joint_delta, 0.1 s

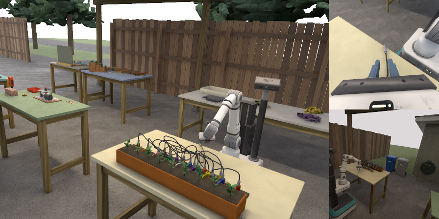R joints -3 9 115 -29 93 -34, 377 -92 78, -50 -51 -70, -71 70 -1, 25. Torso joints 307. Base. Camera 1868 740 816, -74 -61 -29, -65 76 6

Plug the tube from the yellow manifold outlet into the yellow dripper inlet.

R501514536464483511500
